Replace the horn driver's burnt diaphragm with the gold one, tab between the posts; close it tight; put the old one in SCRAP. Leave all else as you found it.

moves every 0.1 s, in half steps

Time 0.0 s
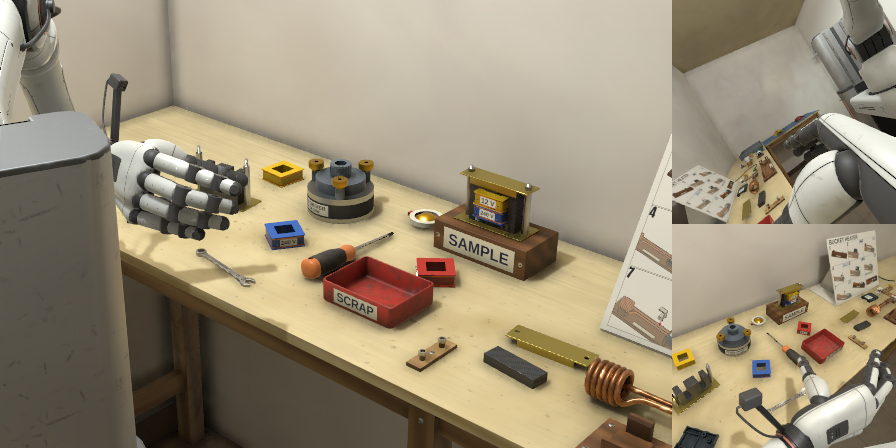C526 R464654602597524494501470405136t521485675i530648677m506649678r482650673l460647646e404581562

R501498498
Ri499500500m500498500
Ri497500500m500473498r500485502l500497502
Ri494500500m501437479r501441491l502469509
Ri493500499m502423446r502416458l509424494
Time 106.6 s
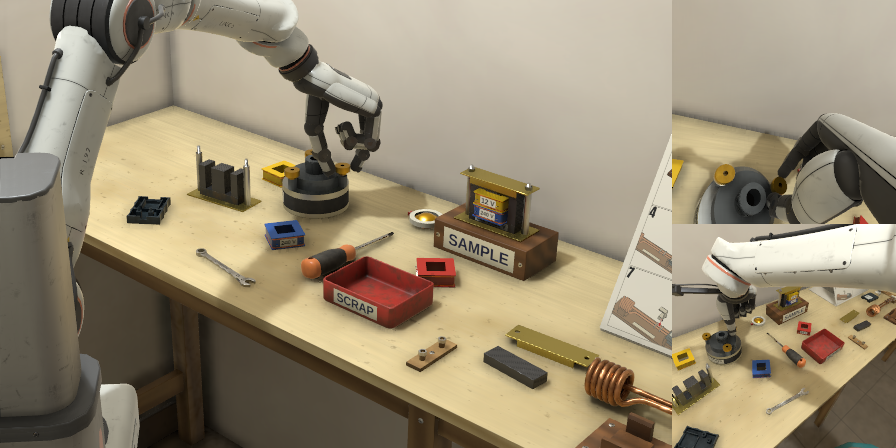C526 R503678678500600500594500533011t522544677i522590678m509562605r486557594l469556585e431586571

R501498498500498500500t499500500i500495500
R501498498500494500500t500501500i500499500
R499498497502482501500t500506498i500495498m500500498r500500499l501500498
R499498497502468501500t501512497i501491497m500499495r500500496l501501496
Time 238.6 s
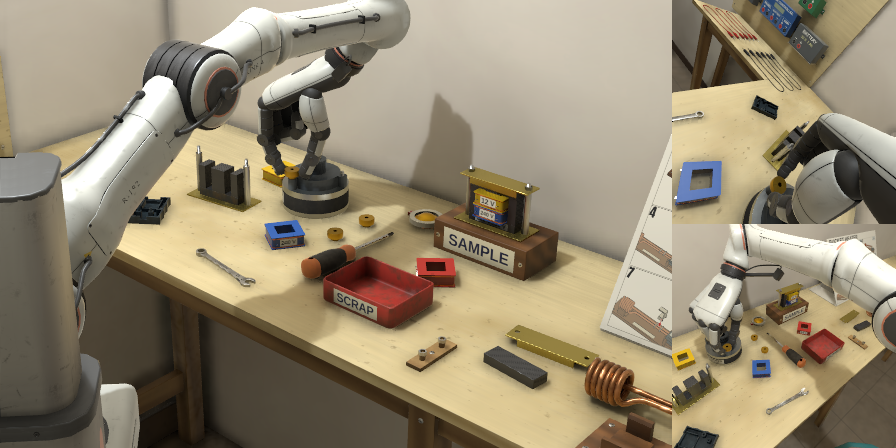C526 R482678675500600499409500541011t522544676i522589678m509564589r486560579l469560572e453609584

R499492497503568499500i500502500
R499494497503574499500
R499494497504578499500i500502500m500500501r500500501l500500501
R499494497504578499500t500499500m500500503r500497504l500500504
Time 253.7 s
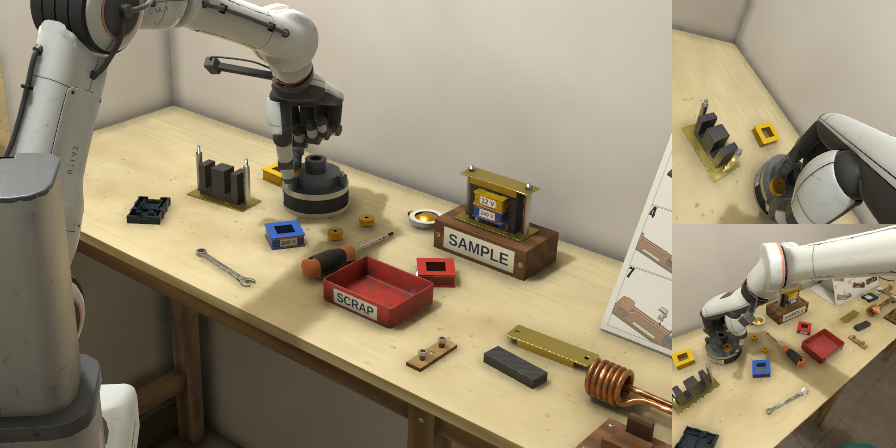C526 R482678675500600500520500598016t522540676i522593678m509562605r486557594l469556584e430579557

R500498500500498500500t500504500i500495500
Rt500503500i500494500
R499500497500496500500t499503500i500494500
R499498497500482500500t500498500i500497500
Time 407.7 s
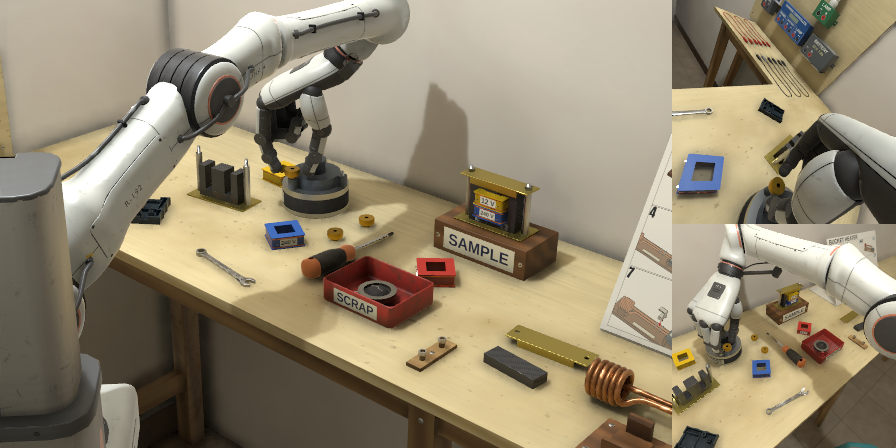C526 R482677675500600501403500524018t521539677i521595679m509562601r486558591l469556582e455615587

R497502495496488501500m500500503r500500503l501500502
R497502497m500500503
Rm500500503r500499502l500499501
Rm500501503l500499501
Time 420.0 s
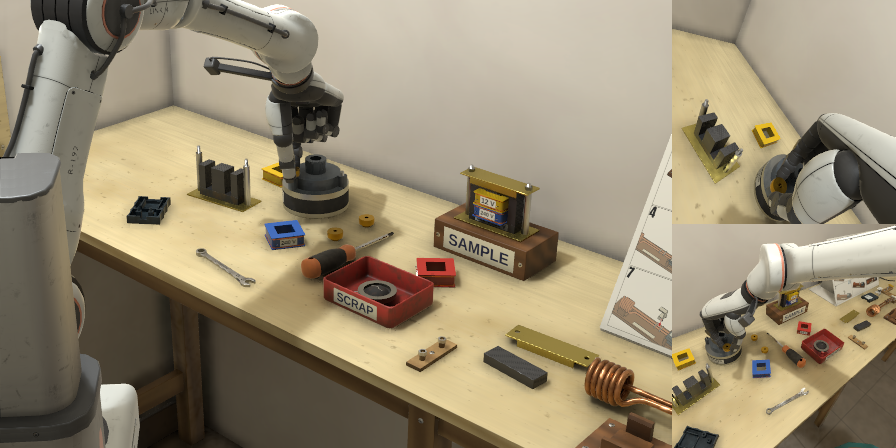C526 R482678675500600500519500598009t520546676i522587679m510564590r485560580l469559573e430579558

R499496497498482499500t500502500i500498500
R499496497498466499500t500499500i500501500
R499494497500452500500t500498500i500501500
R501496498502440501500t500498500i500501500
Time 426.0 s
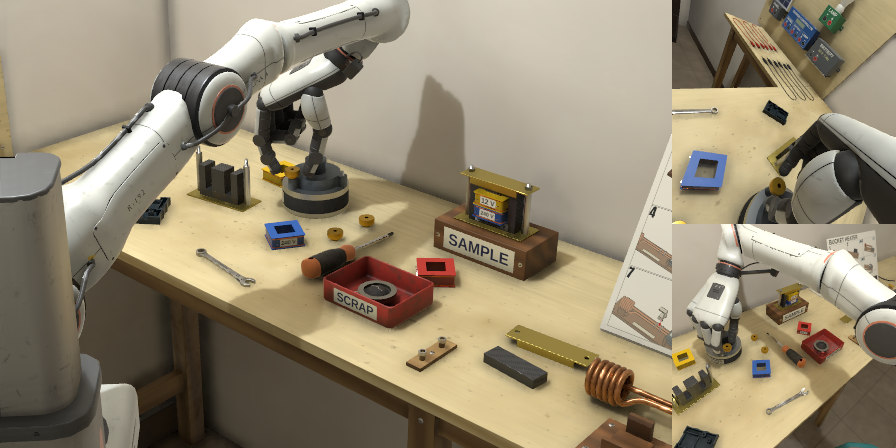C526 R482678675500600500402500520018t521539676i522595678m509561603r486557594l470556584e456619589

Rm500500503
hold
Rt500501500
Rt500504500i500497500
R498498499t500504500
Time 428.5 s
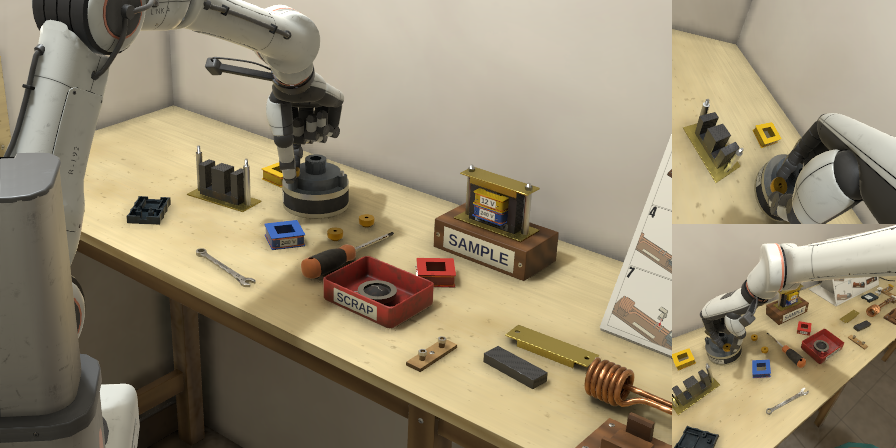C526 R482678675499600500519500598008t520546676i522587678m510562591r486559580l469559573e430579558

R498494499501502498500
hold
hold
R499494497501492498500t503510498i502490497m500501499r499501499
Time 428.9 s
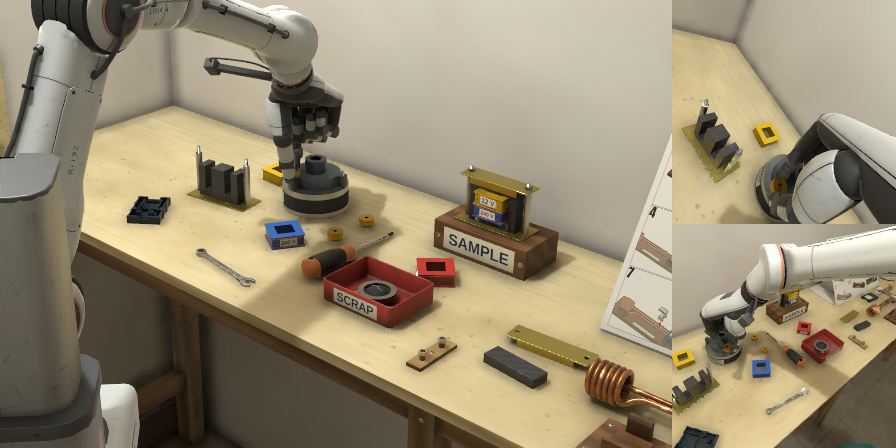C526 R482678675500600500519500598008t520545676i522587678m510563590r486560580l469559573e430579558

R499494497499482497500t501504499i500495499r500501500
R499494497498466499500t499500500i499500500m500499500r500499500
R499494497500450500500t499499500i500501500m500499501r500499500
R501494498501442503500t499498500i500501500
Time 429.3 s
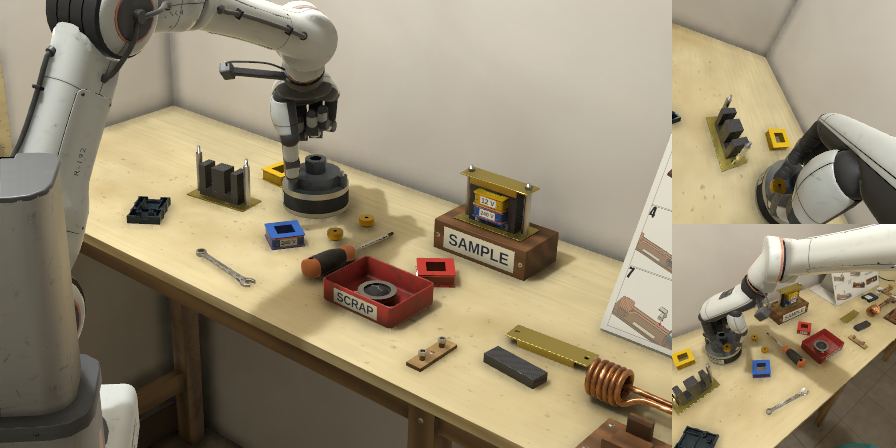C526 R482677675501600500489500599011t521544677i522589678m510563590r486559580l469559573e433581560

R501496498499432502500t500498499i500501499
R501498498499426502500t500496500i500503500
R501500498499424502500t500497500i500504500m500500502r500500501l500499501
R501502498497424501500m500500503r500500505l501497504
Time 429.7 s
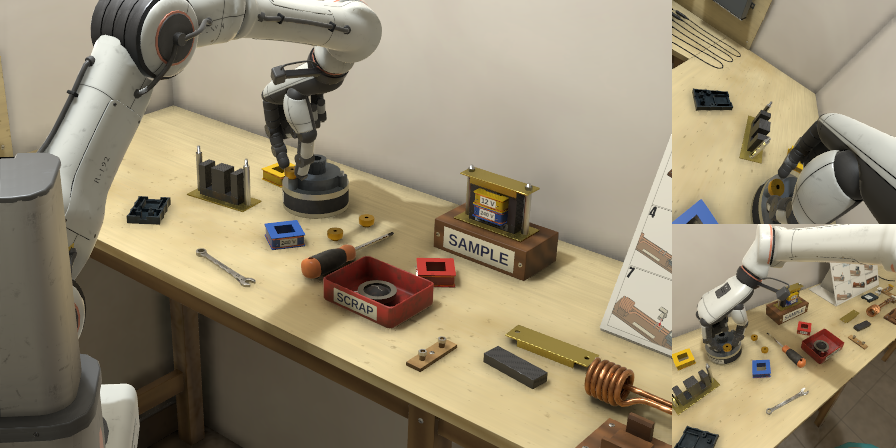C526 R482677675501600501438500579016t520540676i522592678m510563591r486559580l469559573e443590569

R499502497497426501500t501499500i500502500m499499510r500499505l501496505
R499502497497428501500t501499500m499499506r500498509l501498507
R499502497497434501500
R499504497495442503500i499500500m500500503r500499506l501499504
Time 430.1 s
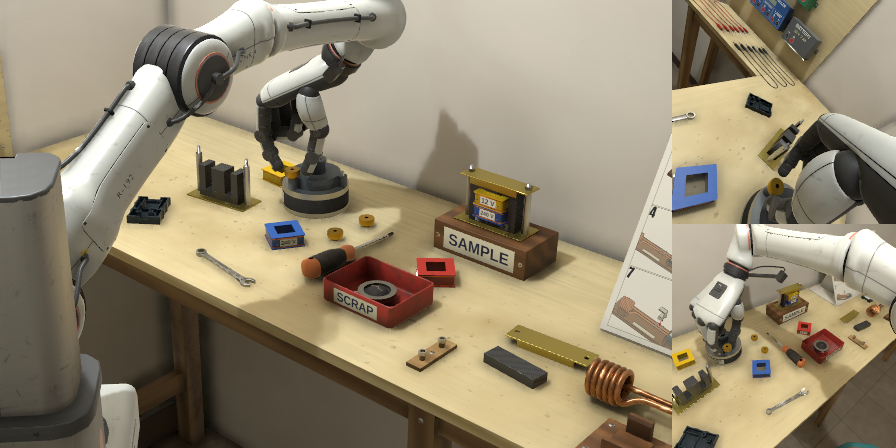C526 R482677676501600502407500537017t521539676i522594678m509562598r486557590l469556581e452606582

R499504496495456503500l501500502
R497506495496474501500m500500503r500500503l500500503
Rm500500503l500500502
Rm500500503l500500502
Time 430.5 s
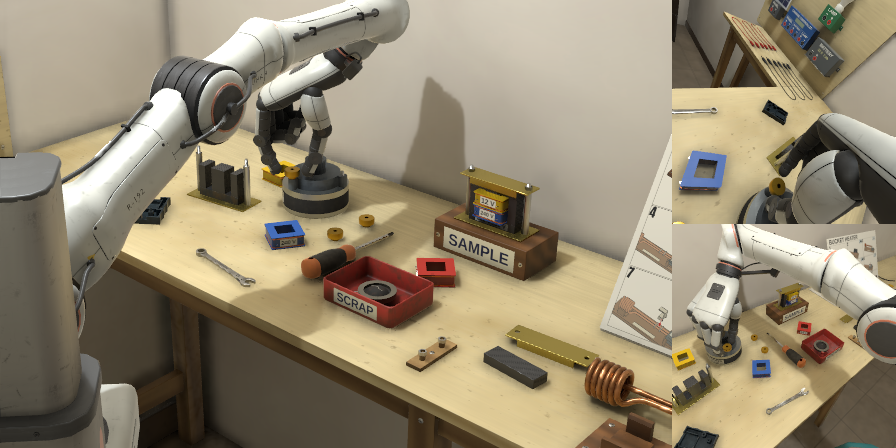C526 R482678675500600501402500521017t521539676i521594678m509561602r486557593l469555584e455618589

R499500497498500499500m500500503
Rm500500503
hold
Rt500503500i500495500
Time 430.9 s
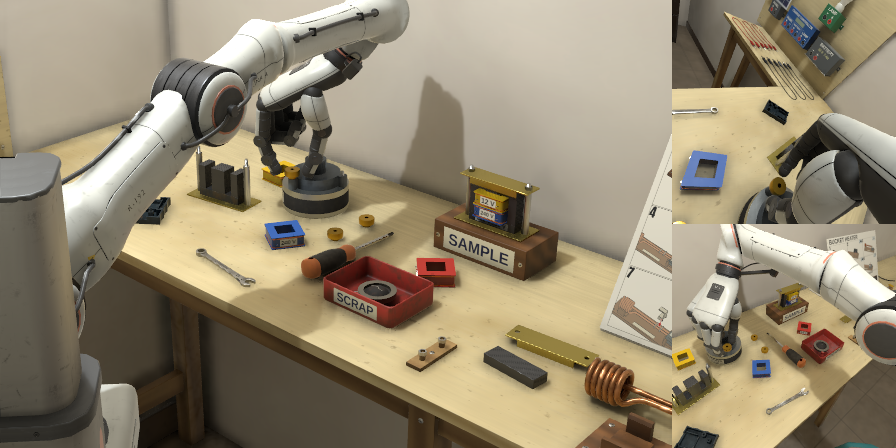C526 R482678675500600500402500521017t521539676i521594678m509561605r486557593l469555584e455619589

Rt500504500i500494500
R499496497i500494500
Rt500503501i501494500
R499498497500502500500t500503501i501494500
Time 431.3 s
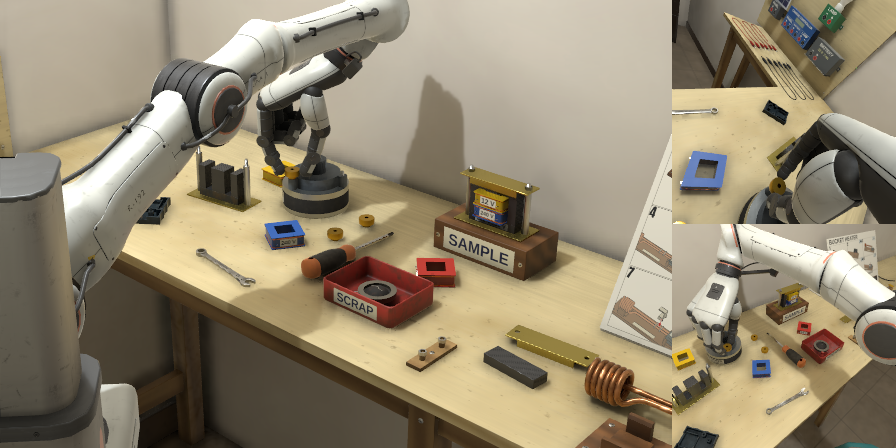C526 R482678675500600500402500521010t521543677i522588679m509561605r486557593l469555584e456619589

Rt500504500i500499499
R501498498500508500500t500503499i500495499
R501498498500522500500t501508497i501491497m500501497r500501497l501501497
R499498497500538500500t501512496i502486496m500499495r500500496l501501496
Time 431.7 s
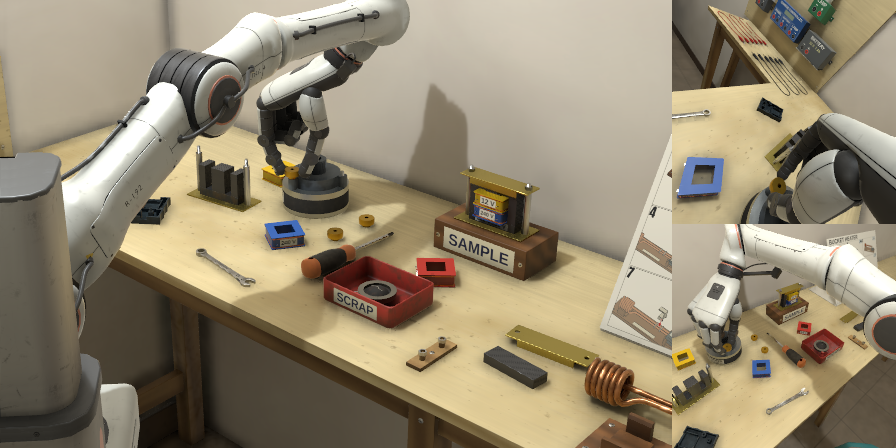C526 R482678675500600499405500532009t521544677i522586678m509562603r486557592l470556583e455615587

R499498497502554501500i502486496m500500495r500500496
R499496497503566499500t502513497m500500495r500500496l501501496
R499496496503570499500m500500495r500500496
R499496496504572499500m500500496r500500496l501501497
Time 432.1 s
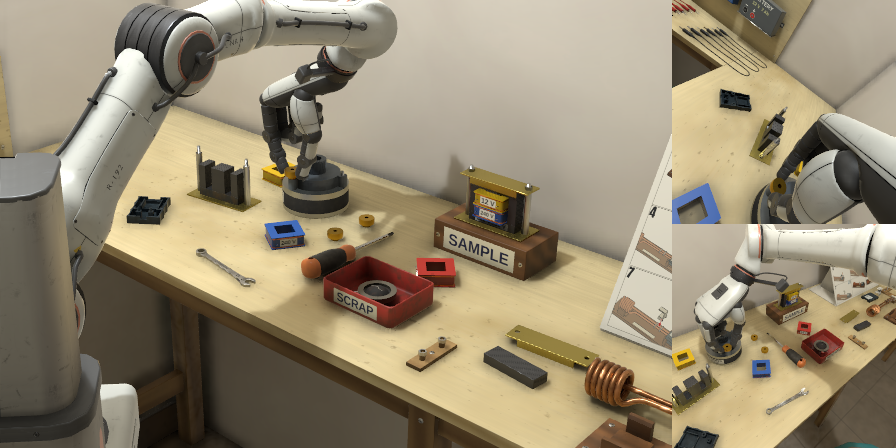C526 R482678675499600498432501573008t521545676i522586678m509562597r486557587l470557578e448597576

R499496496504572499500m500500496r499501496l500501497
R499496496503572499500m500500496r499501496l500501497
R499496497503572499500
R497496497503570497500t502512497m500500496r500501497l500501497
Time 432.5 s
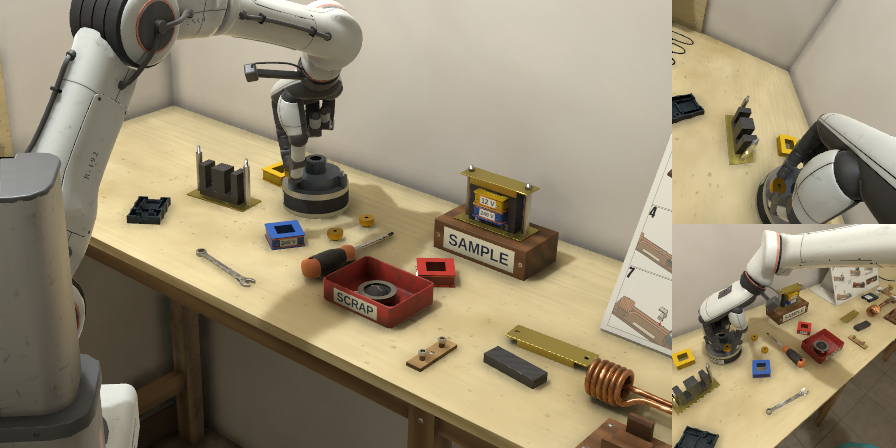C526 R482678675498600499480501598008t521545676i522586678m510562593r486558583l470558575e439585564

R497496495503562497500
R497496497501554496500m500501497r500502498l500501498
R497496497501542498500
R497496497501528498500i502486496m499502499r499502499
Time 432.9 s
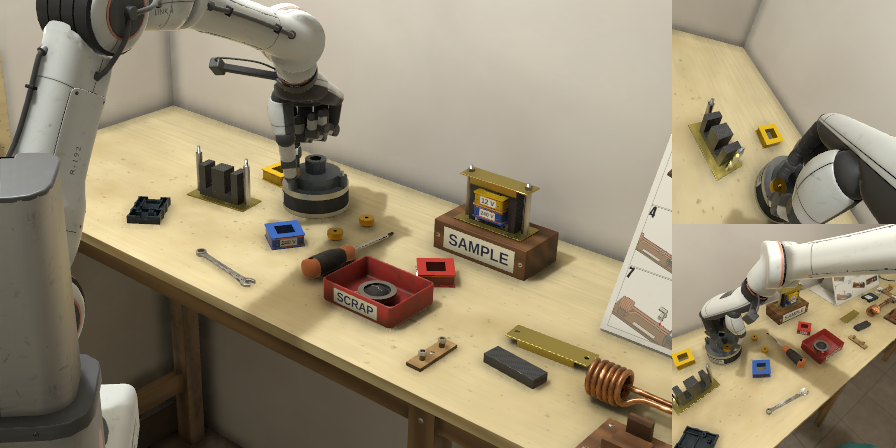C526 R482678675499600500517500599008t520545676i522587679m510563589r486560580l469560573e431580558

R497496497501514498500
hold
hold
R499496497501492498500t503510497i502487496r500501499
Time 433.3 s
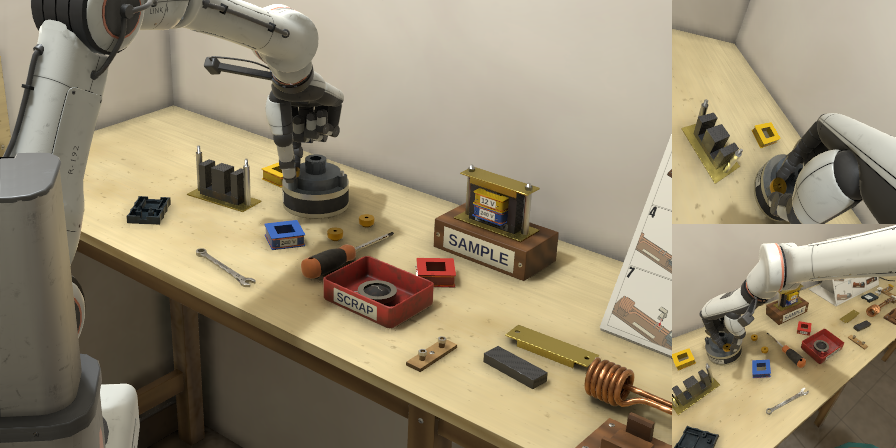C526 R482678675500600500519500598009t520545676i522587679m509564589r485560580l469560572e430579558

R499496497501482498500t501505499i501494499
R497496497498466499500t499500500i500501500r500499500
R497494497500450500500t499499500i500501500r500499500
R499496497500440500500t500498500i500501500
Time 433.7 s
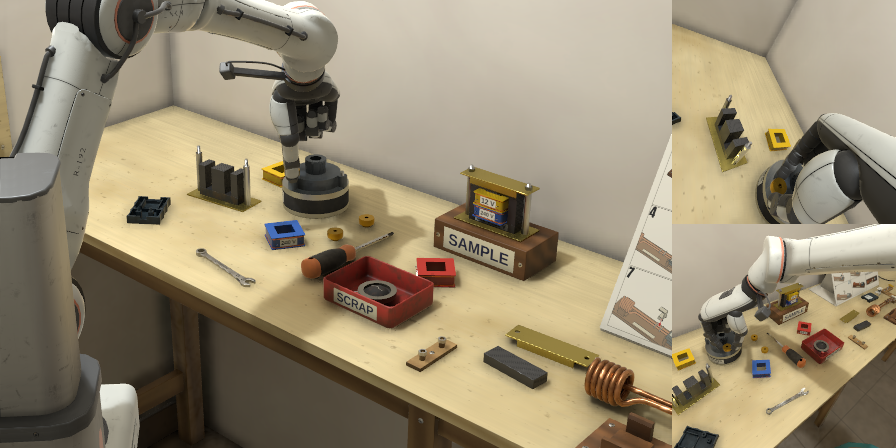C526 R482678675501600500490500599011t521544677i522589679m509564589r486560580l469560572e433581560

R500496500500432500500t500497500i500501500
R502498501499426502500t500496500i500503500
R501498498499424502500t500494500i499506499m500497505r500499506l501498505
R501498498497424501500t500497500i499505499m500499505r500499505l500498504
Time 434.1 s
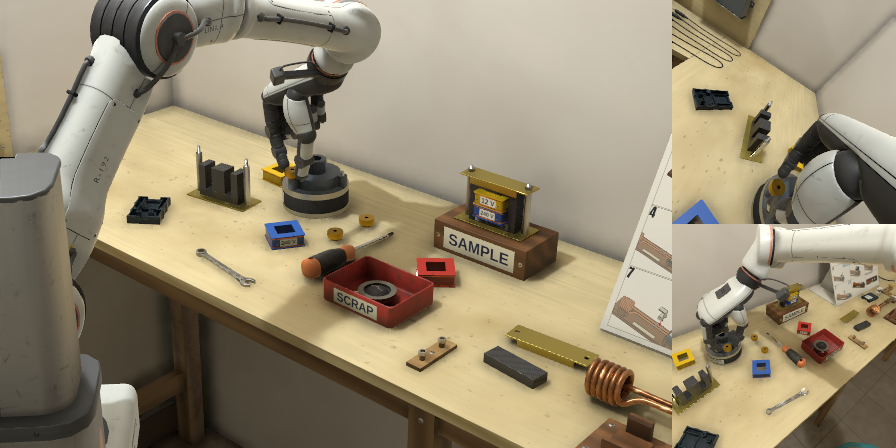C526 R482677675502600501438500579018t521539677i522593679m509562592r486559583l469558575e443590569

R501500498497424501500m500499510r500498510l501497508
R501502498497428503500t501501500m500500506l500500505
R499500497497432503500i500499500m500500503r500499507l500501504
R499500497497442501500m500500503r500500503l500500502
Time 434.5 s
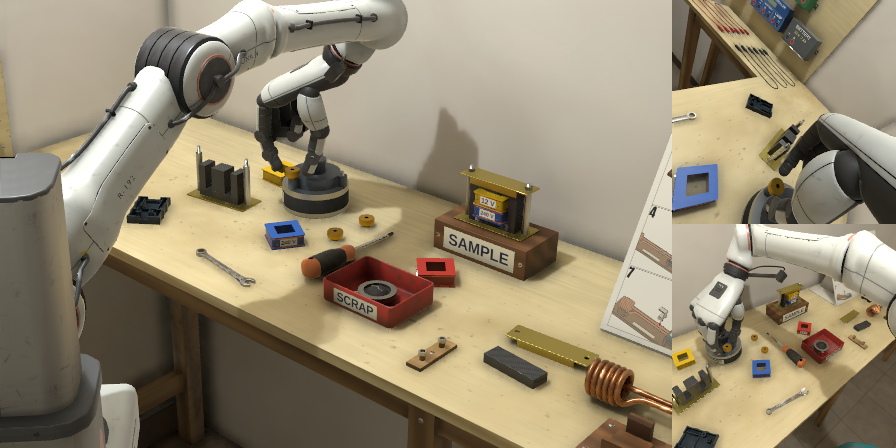C526 R482677675500600502407500537019t521539677i521595678m509562598r486557592l469558581e452607582

R497502497496458501500m500501505r500500502
R497504497496474501500r500500501l501499501
Rm500500503r500500501l501499502
R499500497498498499500m500500502
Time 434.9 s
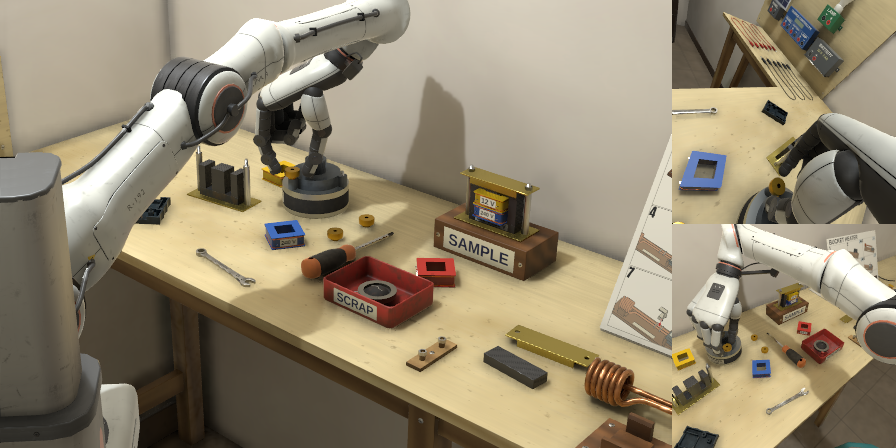C526 R482678675500600501402500521018t521539677i521595678m509562603r486557593l470556583e456618589

Rm500500502
hold
Rt500504500i500495500
Rt500505500i500494500
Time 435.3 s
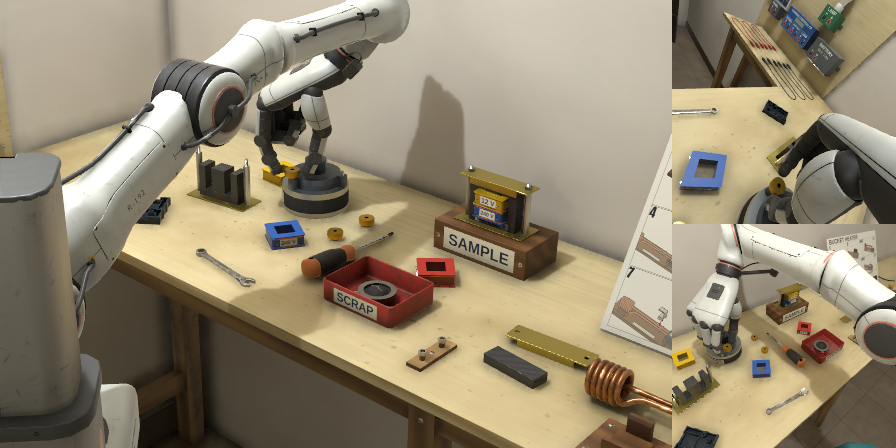C526 R482678675500600500402500521015t522541677i521592678m509562605r486557594l470556584e456619589

Rt500505500i500494500
Rt500504500i501494500
R499498497t500499500i501494500
R499498497500502500500t500502499i500497499
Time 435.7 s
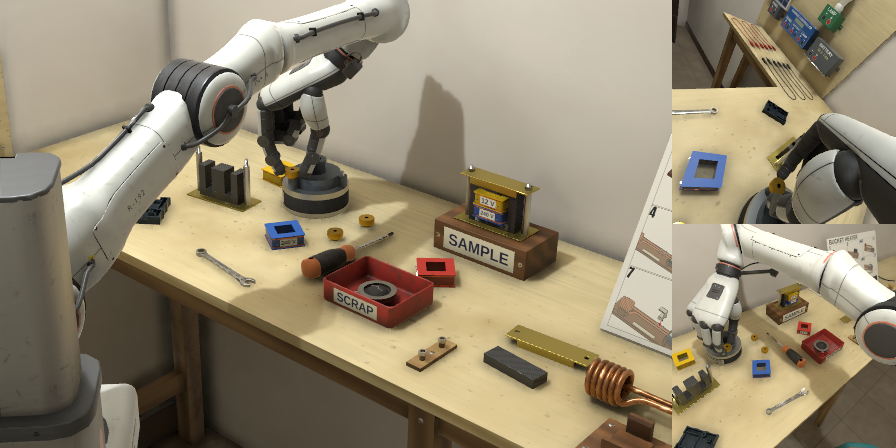C526 R482678675500600500402500521011t521543677i522587679m509562605r486557594l470556584e456619589

R499500497500508500500t501507498i501493497m500499498r500500498l500500499
R501498496500522500500t501513497i501489496m500499495r500500496l501500496
R499496497500538500500t501513497i502488497r500500496l501501496
R499496497500554500500i502488497m500500495r500500496l501501496
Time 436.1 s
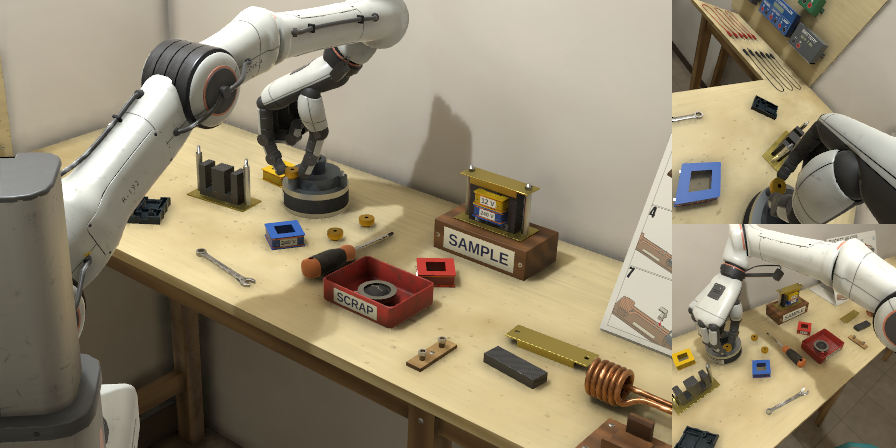C526 R482678675500600499409500541008t520544676i522586678m509562601r486557590l470556580e454611585

R499496497502566501500t503512497m500500495r500500496l501501497
R499496496504572499500r500500496l501501497
R499496496504572499500m500500496r500501496l500501497
R499496496503572499500t504512497m500500496r500501496l500501497
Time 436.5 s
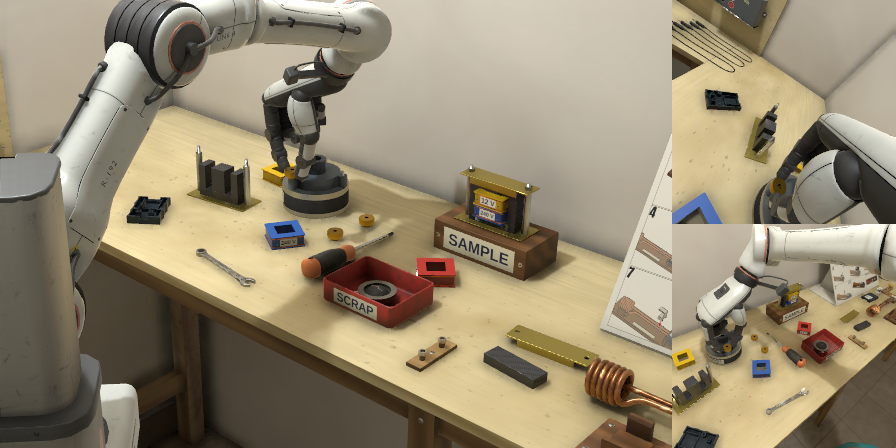C526 R482678675499600499442500582008t520545676i522586678m510562595r486558585l470558576e446594573

R499496496503574497500
R497496497503572497500m500500496r499501496l500501497
R497496497503570499500
R497496495503564499500t505512497m500501497r499501497l500501498
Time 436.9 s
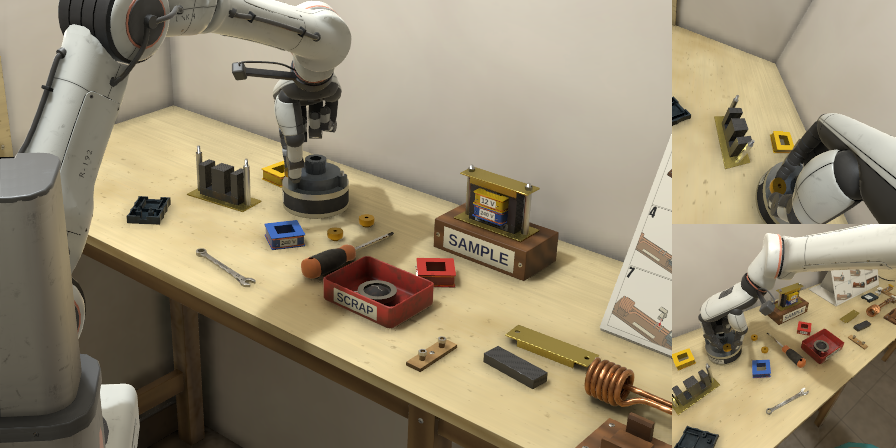C526 R482678675498600499492501600008t520545676i522586678m510562591r486558581l469559573e436583562

R497496495501554496500m499502498r500502498
R497496497501540496500
R496496499501528498500
R496496499501514498500
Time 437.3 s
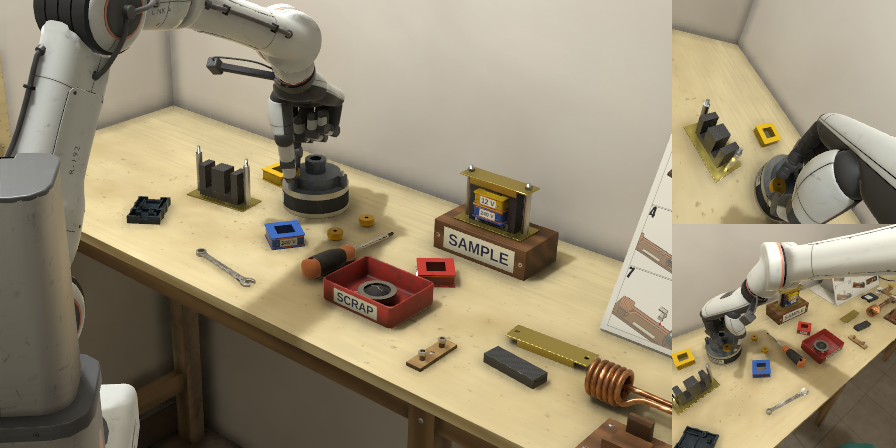C526 R482678675499600500519500598009t521545676i522587678m509564589r486560580l469559572e431579558

hold
hold
R497496497500492500500t503507498i501492497r500501500
R497496497500482500500t500502500i500498500r500501500
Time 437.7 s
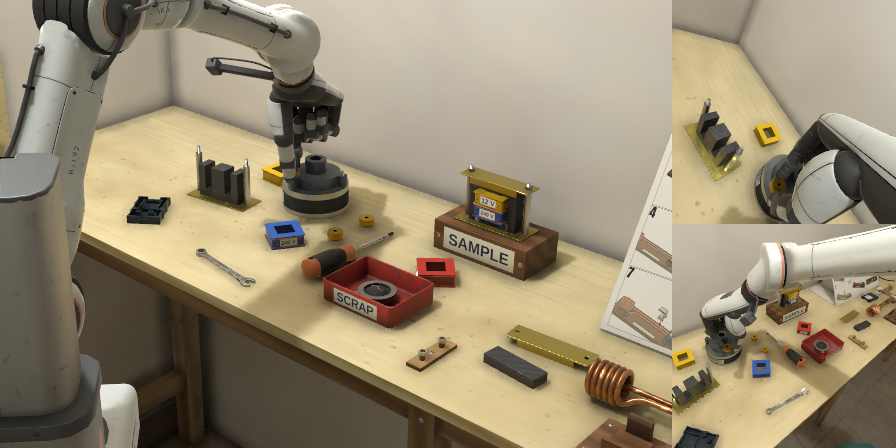C526 R482678675500600500516500599009t521545676i522588678m509564589r486560580l469559572e430579558

R499496497500466500500t500499500i500501500r500499500
R498494499500452500500t500498500i500501500r500499500
R498496499500440500500t500498500i500501500
R500496500500432500500t500497500i500502500
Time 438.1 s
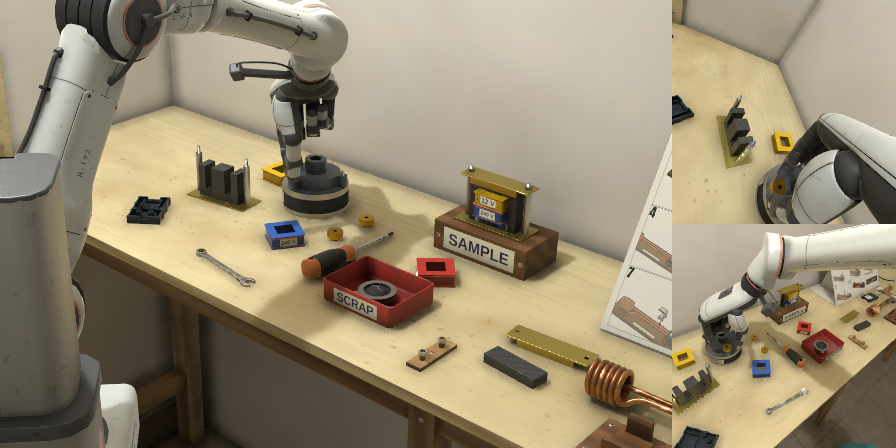C526 R482678675501600500477501597013t521543676i522589679m509564589r486559580l469559572e435582562

R503496499500426500500t500495500i499506500m500500503r500499503l500499502
R501498498499424502500i499505499m500501506r500496504l500499504
R501500498499422502500t500498500i499503499m500499506r500498508l500498504
R501500498497424501500m500498510l501497508
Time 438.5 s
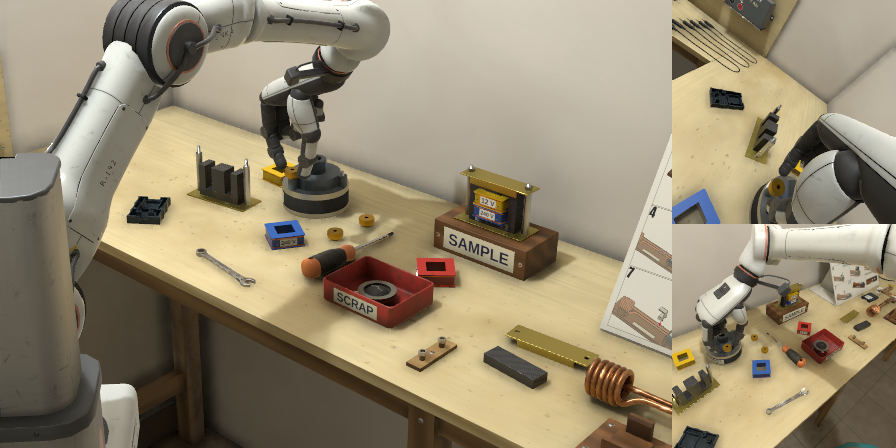C526 R482677675501600501428500569019t521539676i521595678m509563595r486556586l469558577e446593572

R499500497497426501500t501500500i500499500m500498508r500499505l501498506
R499500497497432503500m500501505r500500503l500501504
R499500497497444501500m500500503r500500503l501500503
R499502497496458501500m500500503r500500503
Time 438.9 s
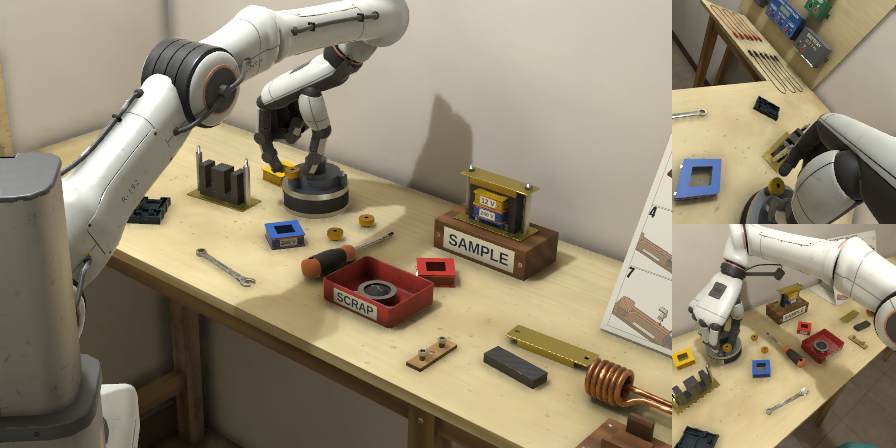C526 R482677675501600502404500529018t521539676i522595678m509562602r486556591l470556583e454611585

R497502497496472501500r500500503
Rm500500503l500499501
Rr499501502
hold
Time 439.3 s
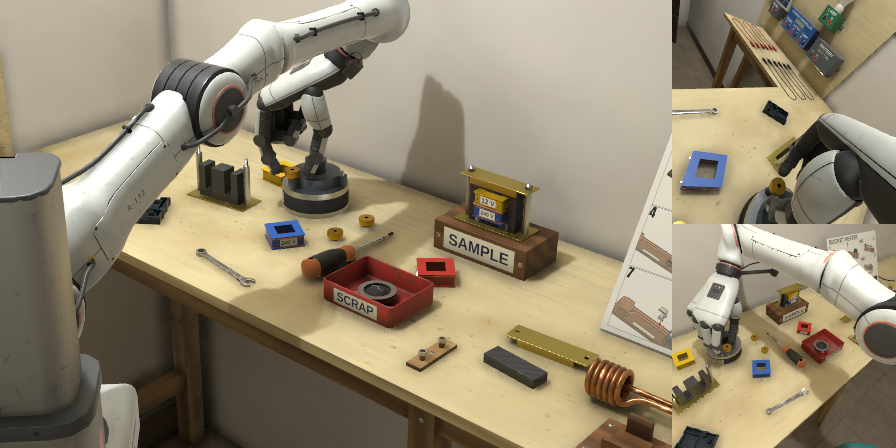C526 R482678675500600500402500521018t522539676i522594678m509562605r486557594l470555584e456619589

hold
Rt500504500i500496500
Ri500495500
Rt500504500i500495500
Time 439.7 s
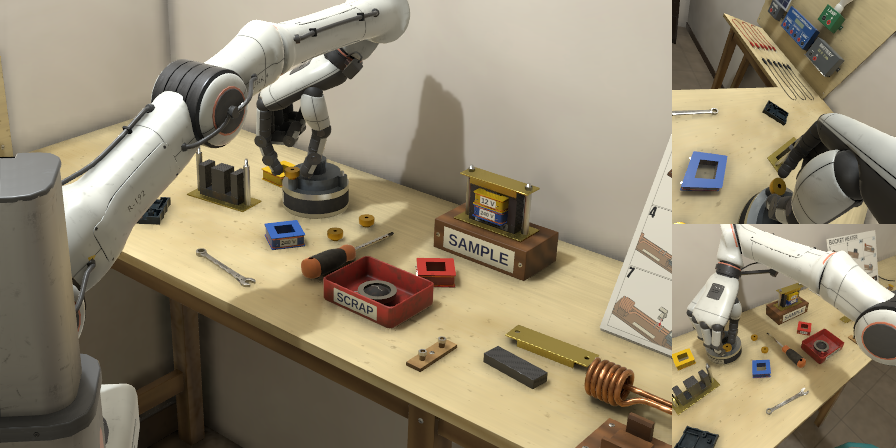C526 R482678675500600500402500521013t522542676i522591678m509562606r486557594l470555585e456619589

R499498497500502500500t500503500i500495500
Rt499503500i500495500
R499498497500504500500t500503500i501495500
R498498499500516500500i500497499m500500499r500500499
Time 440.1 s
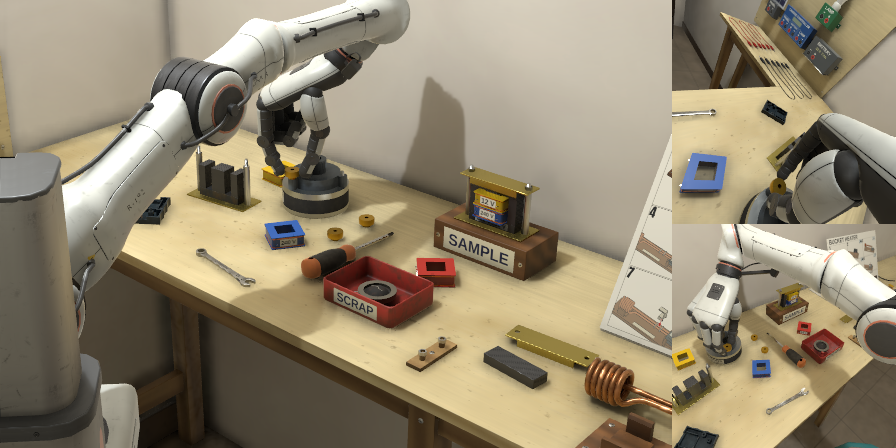C526 R482678675500600499403500524010t521543677i522587679m509562606r486557594l470555585e456618589

R498498499500532500500t501507498i501493497m500500496r500501496l501501497
R501498498503550499500t501512496i501489496m500499495r500500496l501501496
R501496498503564499500m500500495r500500496
R499494496503570499500t502512497i502489497m500500495r500500496l501501496
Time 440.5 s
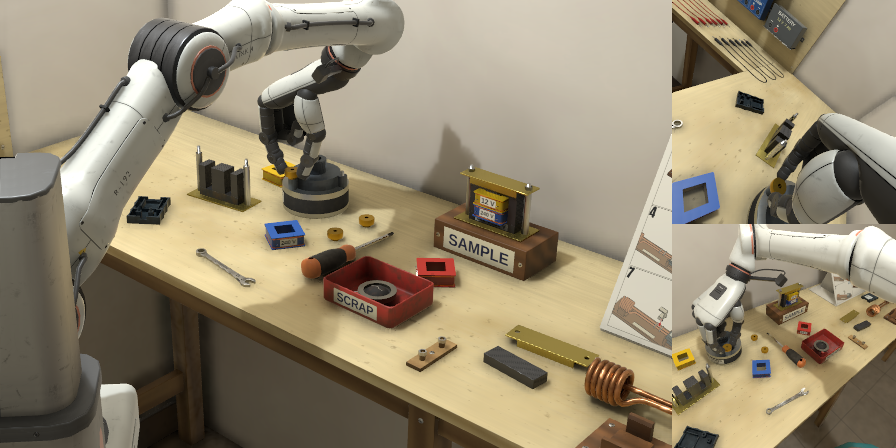C526 R482678675500600498420501560008t521545676i522586678m509562600r486557590l470556581e451603580

R499496496504572499500m500500495r500500496
R499496497504574499500m500500496r500501496l501501497
R499496496503574499500m500500496r500501496l500501497
R499496496503572497500t503511497m500500496r500501496l500501497
